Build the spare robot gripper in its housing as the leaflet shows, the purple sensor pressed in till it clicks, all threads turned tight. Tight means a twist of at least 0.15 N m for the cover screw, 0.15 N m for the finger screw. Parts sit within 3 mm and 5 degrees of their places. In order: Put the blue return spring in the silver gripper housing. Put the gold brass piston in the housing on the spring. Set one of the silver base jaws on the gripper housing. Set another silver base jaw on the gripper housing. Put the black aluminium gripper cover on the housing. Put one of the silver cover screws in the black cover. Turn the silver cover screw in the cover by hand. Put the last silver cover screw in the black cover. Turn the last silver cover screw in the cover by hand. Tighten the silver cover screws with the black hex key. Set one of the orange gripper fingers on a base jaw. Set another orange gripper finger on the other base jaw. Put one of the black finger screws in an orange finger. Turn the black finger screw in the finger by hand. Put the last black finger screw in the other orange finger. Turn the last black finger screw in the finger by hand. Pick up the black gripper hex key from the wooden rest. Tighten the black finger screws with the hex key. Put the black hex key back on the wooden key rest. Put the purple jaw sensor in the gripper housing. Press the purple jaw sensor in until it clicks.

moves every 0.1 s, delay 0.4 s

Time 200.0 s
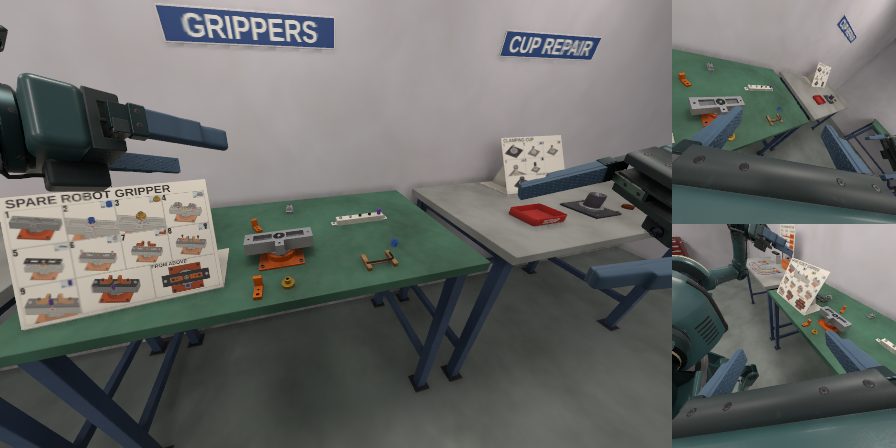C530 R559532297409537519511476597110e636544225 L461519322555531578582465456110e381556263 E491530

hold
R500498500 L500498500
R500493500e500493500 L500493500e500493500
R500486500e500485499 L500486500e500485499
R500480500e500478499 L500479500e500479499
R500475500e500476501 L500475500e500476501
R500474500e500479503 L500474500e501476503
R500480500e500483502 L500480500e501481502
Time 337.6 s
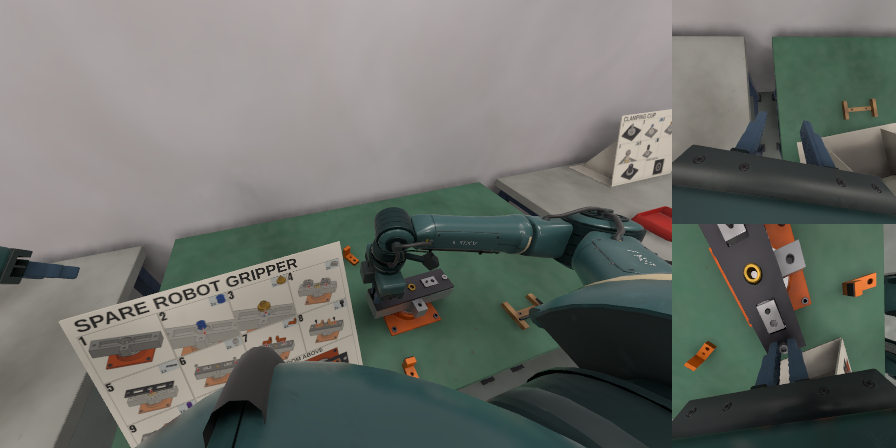C543 R530624316501600499515499401012e603567307 L382586306501587550600499499047e371540204 E483543

R500500500500448500500e500491504
R500500500500449500500
R500500500500449500500
R500500500500449500500
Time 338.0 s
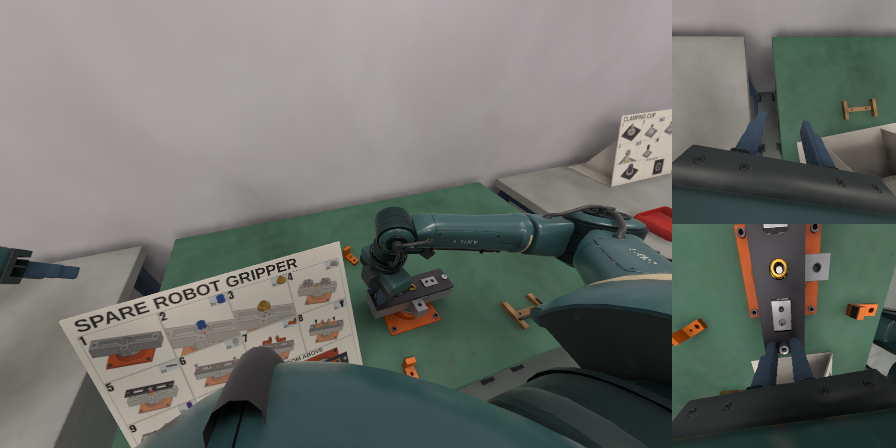C543 R530624316501600499560498420019e603565307 L382586306501587550600499499047e371540204 E483543

R500500500500448501500
R500500500500448501500
R500500500500449500500
R500500499500449500500
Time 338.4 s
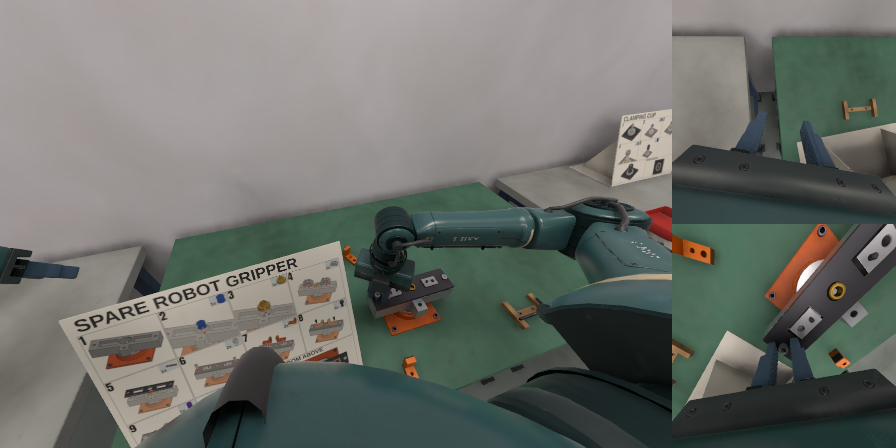C543 R531624316502600499599498484019e603562309 L382586306501587550600499499047e371540204 E483543

R500500500500449500500e499492503
R500500500500449500500
R500500500500456500481
R500500500500491500500
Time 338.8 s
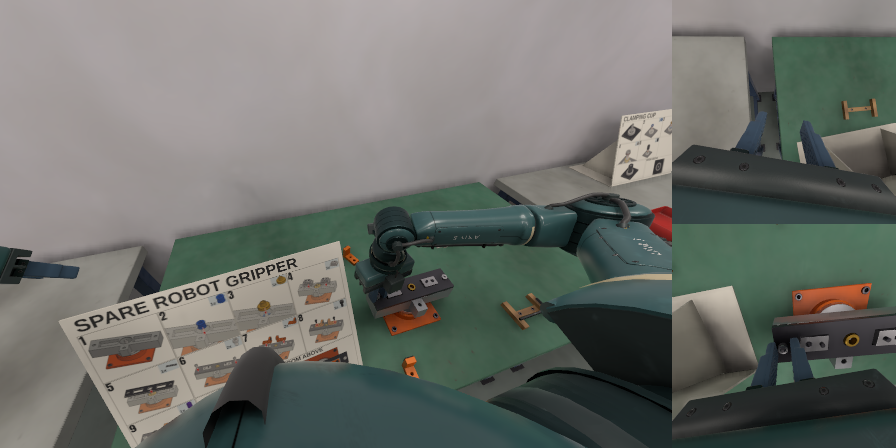C543 R530624316502600499582499557019e603561309 L382586306501587550600499499047e371540204 E483543

R500500500500529500500
R500500501500548500500
R500500501500551500500
R500500501500551500500e501502499
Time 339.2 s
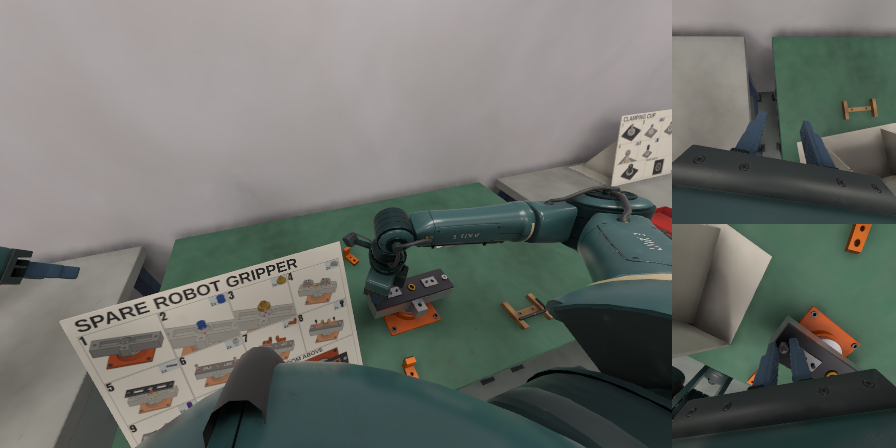C543 R531624316502600499540500592013e603559310 L382586306501587550600499499047e371540204 E483543

R500500501500552500500
R500500501500552500500
R501499501501551500500
R501499501501551499500
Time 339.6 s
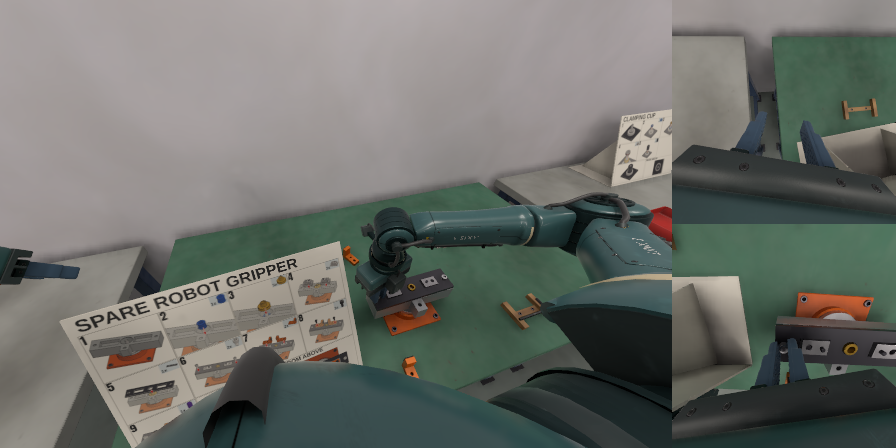C543 R530624316502600499593499538012e603561309 L382586306501587550600499499047e371540204 E483543

R501499501500551499500e500503499
R501499501500552499500
R501499501500552499500
R501499501500551499500
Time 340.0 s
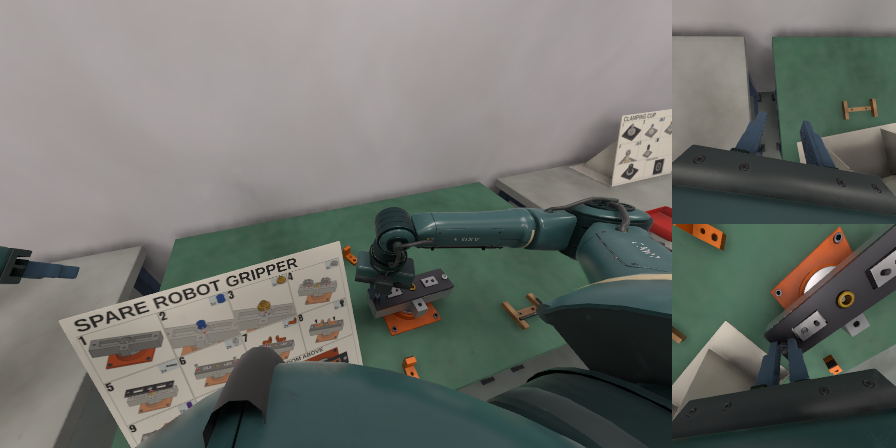C543 R530624315501600499593499463012e603563308 L382586306501587550600499499047e371540204 E483543

R502499501500547499500
R502499501500530500500
hold
R502499500500502499500
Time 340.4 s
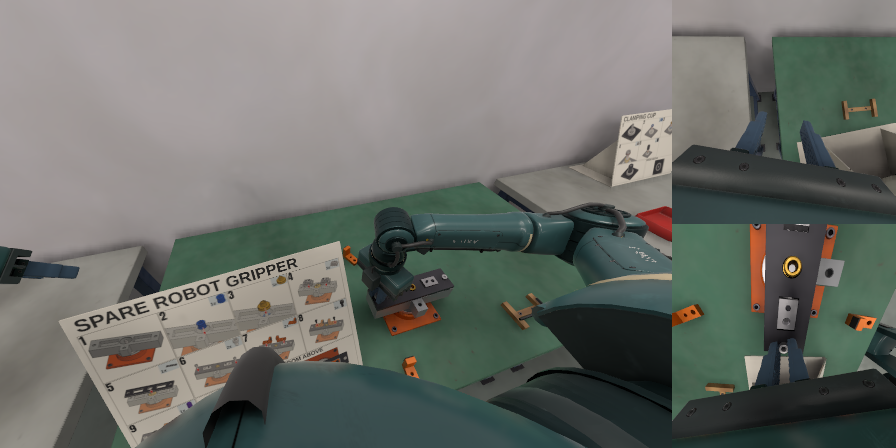C543 R530624316501600499550499413012e603565307 L382586306501587550600499499047e371540204 E483543

hold
hold
R502499500500478500510e500493502
R502499500500457500507
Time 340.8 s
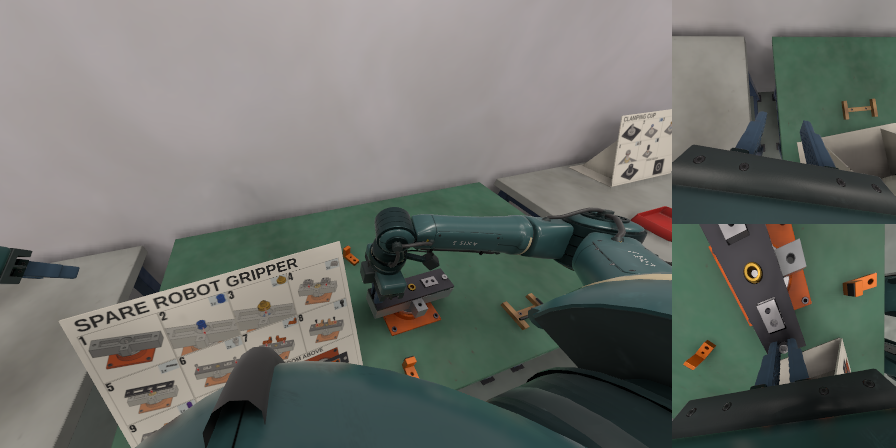C543 R530624316501600499516499401012e603567307 L382586306501587550600499499047e371540204 E483543

R501500500500449500500
R500500500500449500500
R500500500500449500500
R500500500500449500500
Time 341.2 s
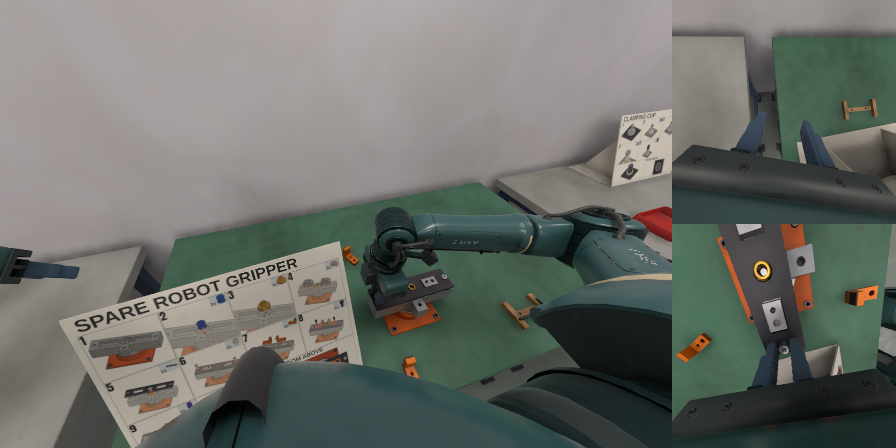C543 R530624316501600499544499410021e603565307 L382586306501587550600499499047e371540204 E483543

R500500500500449500500
R499500500500448501500e499493503
R499500500500448501500
R500500500500449500500
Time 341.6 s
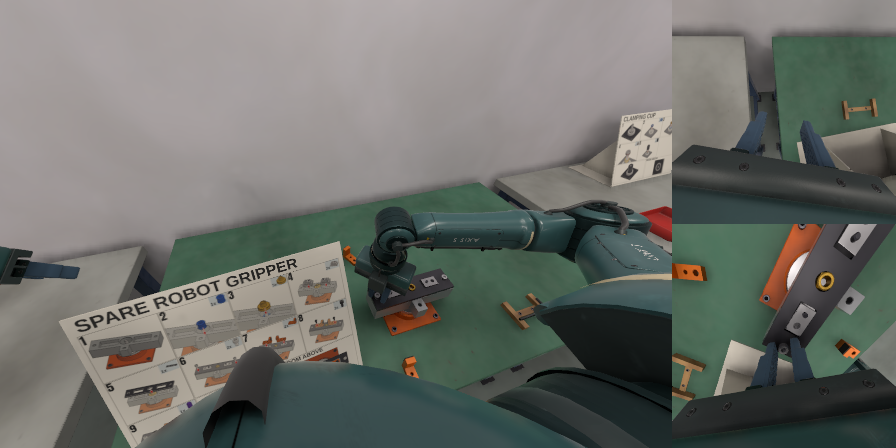C543 R531624316502600499590498457019e603564308 L382586306501587550600499499047e371540204 E483543

R501500500500449500500
R500500500500449500500
R500500500500449500500
R500500500500456501481e500492502
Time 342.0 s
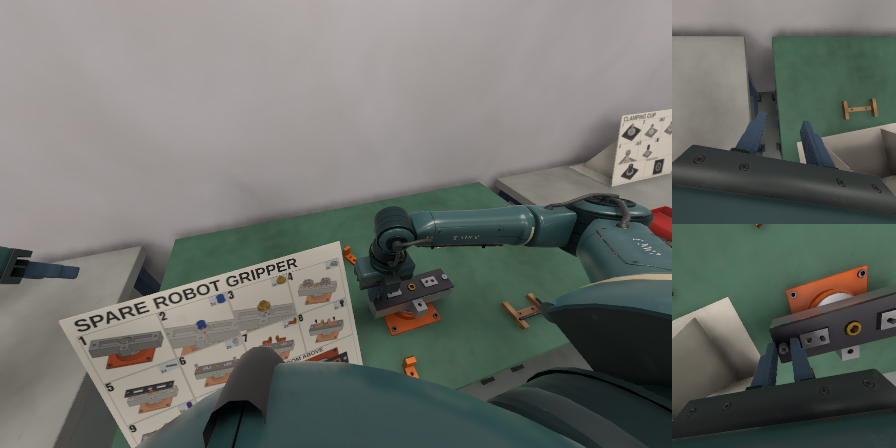C543 R530624316502600499595499532019e603561309 L382586306501587550600499499047e371540204 E483543

R500500500500491501500
R500500500500529500500
R500500500500548499500
R500499501500552500500
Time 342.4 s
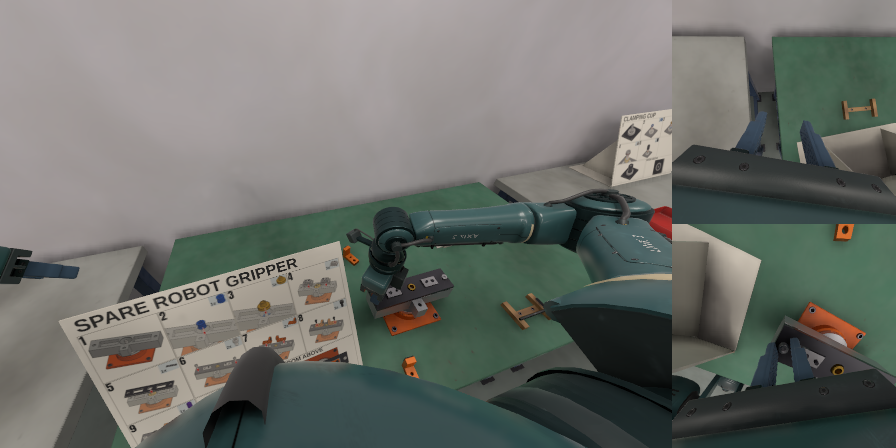C543 R530624316502600499542500591016e603559310 L382586306501587550600499500047e371540204 E483543

R500499501500552500500
R500499501500551499500
R500499501500551499500e499502500
R501499501501551499500
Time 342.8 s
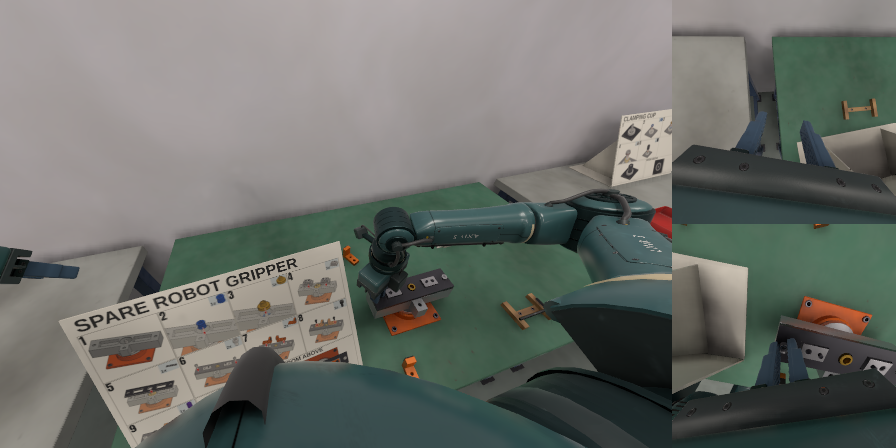C543 R530624316501600499584500554012e603561309 L382586306501587550600499499047e371540204 E483543

R501499501501551499500
R501499501501551499500
R501499501500552499500
R501499501500552500500e501503498
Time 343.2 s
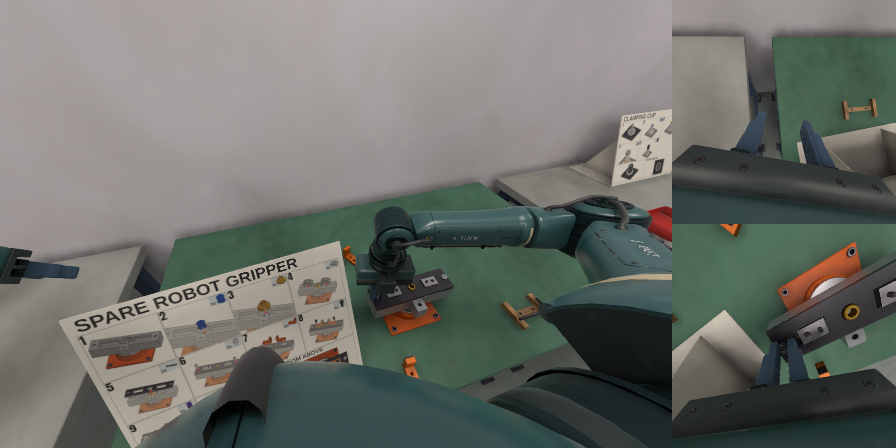C543 R530624316501600499598498481012e603562308 L382586306501587550600499499047e371540204 E483543

R501499501500551499500
R501499501500547499500
R501499501500530499500
hold
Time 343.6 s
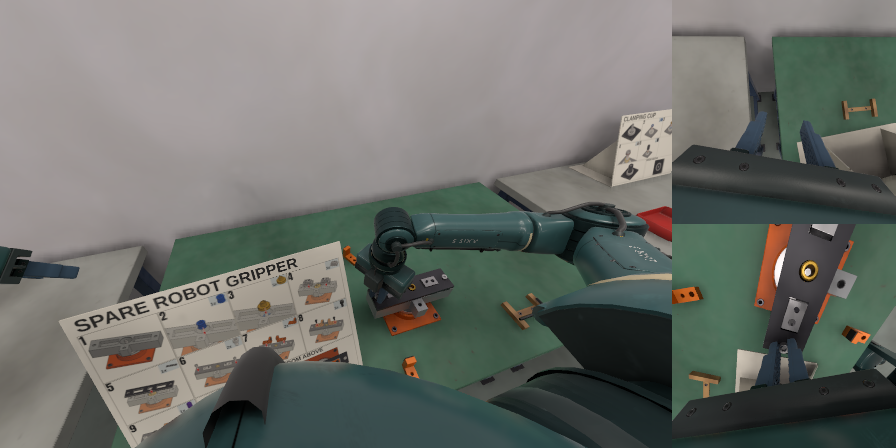C543 R530624316501600499565498424012e603565308 L382586306501587550600499499047e371540204 E483543

R502499500501502500500
hold
hold
R501499500500478499510
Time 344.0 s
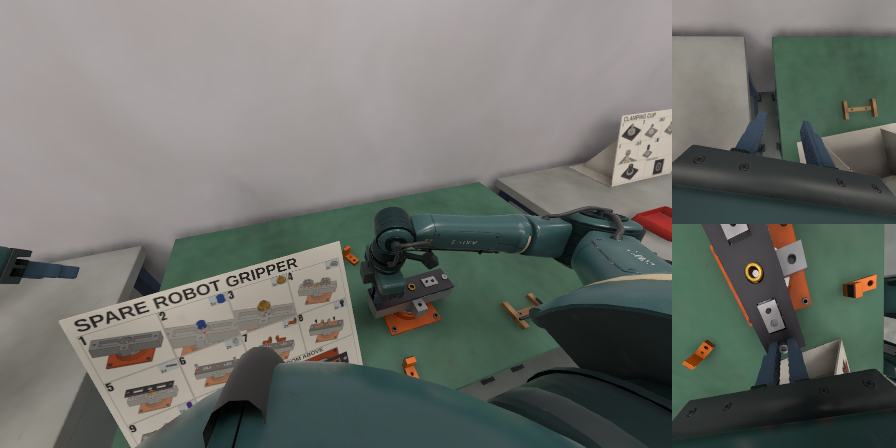C543 R530624316501600499516499401012e603566307 L382586306501587550600499499047e371540204 E483543

R501499500500457499507
R501500500500449500500e500492503
R501500500500449500500
R500500500500448500500
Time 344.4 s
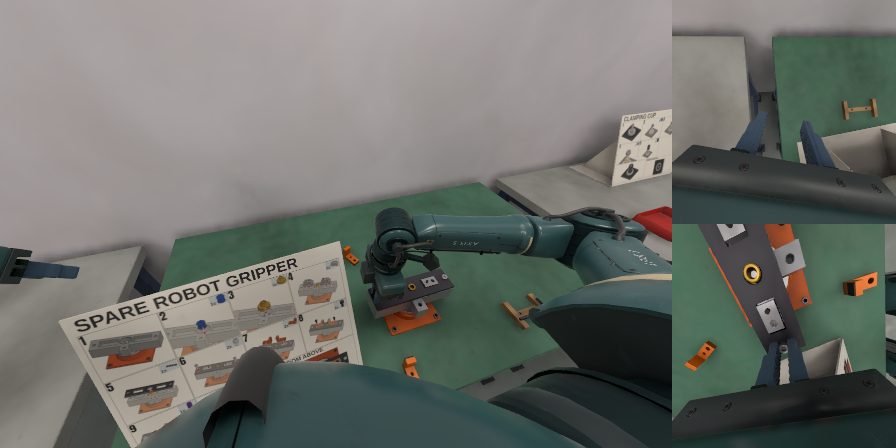C543 R530624316501600500527499404018e603566307 L382586306501587550600499499047e371540204 E483543

R500500500500448500500
R500500500500449500500
R500500500500449500500
R500500500499449500500e499493503
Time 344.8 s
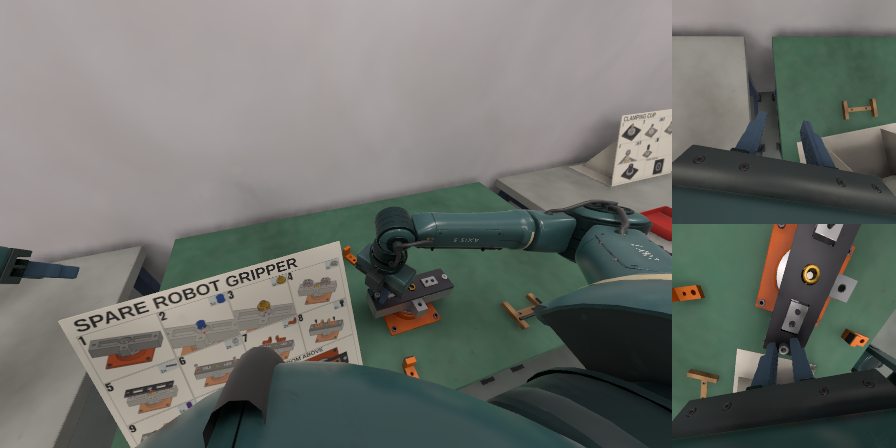C543 R531624316502600499586498449019e603563308 L382586306501587550600499499047e371540204 E483543

R500500500500449500500
R500500500500448501500
R500500499500448501500
R500500500500449500500
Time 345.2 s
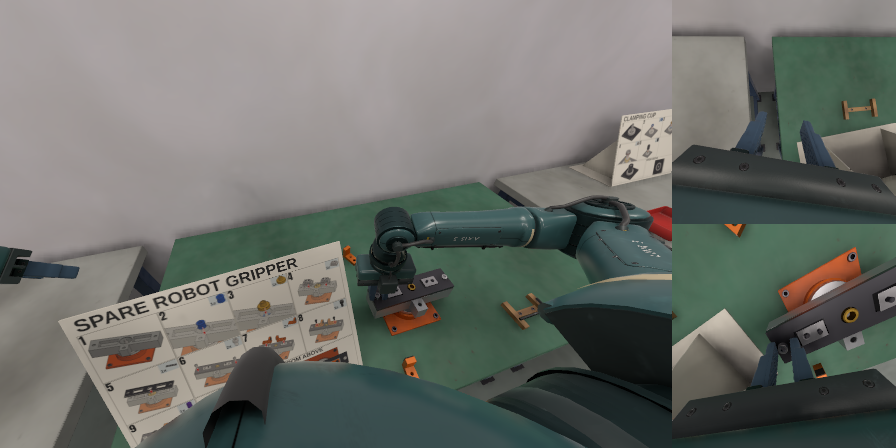C543 R531624316502600499597498522019e603561309 L382586306501587550600499499047e371540204 E483543

R500500500500456500481
R500500500500491500500e499495502
R500500500500529500500
R500500500500548500500
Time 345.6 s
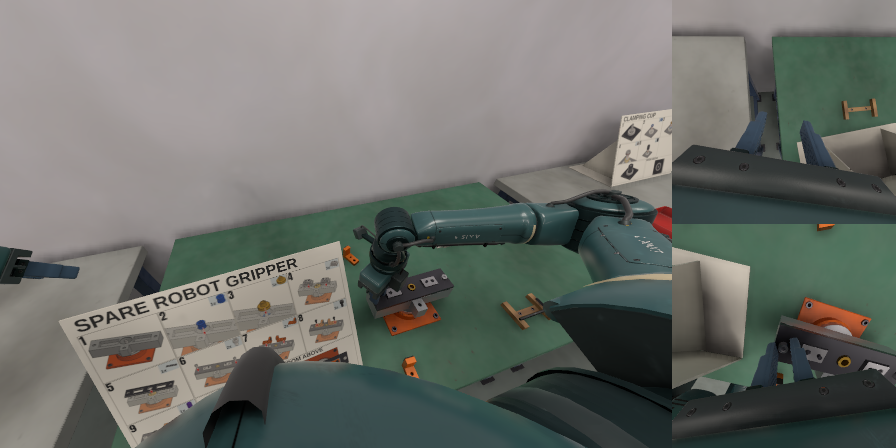C543 R530624316502600499555500584019e603560309 L382586306501587550600499499047e371540204 E483543

R500500500500552500500
R500500500500551499500
R500500501500551499500
R501500501500551500500
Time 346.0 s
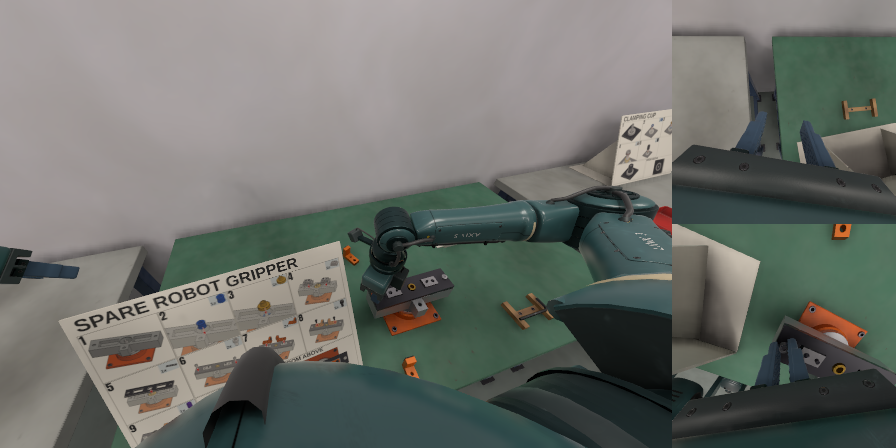C543 R530624316501600499572500570012e603559309 L382586306501587550600499499047e371540204 E483543

R501500501500552500500e501502498
R501500501500552499500
R501500501500551499500
R501500501500551499500
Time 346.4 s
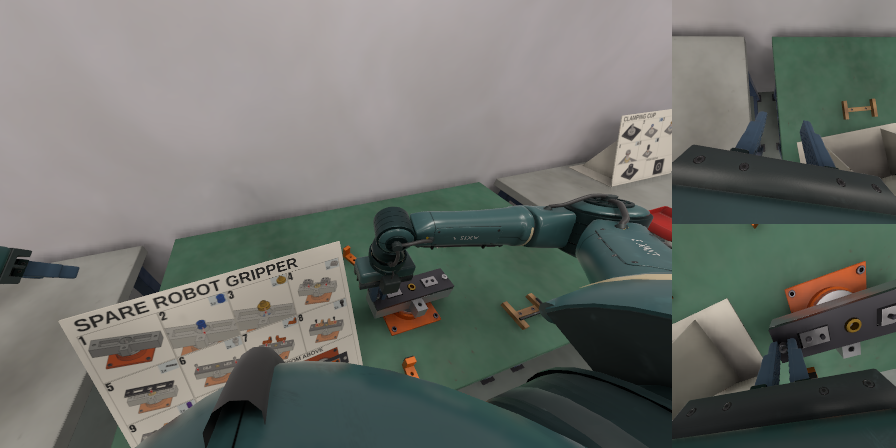C543 R530624316501600499600499501012e603562309 L382586306501587550600499499047e371540204 E483543

R501500501500551499500
R501500501500551499500e500503499
R501499501500548499500
R501499500500530499500
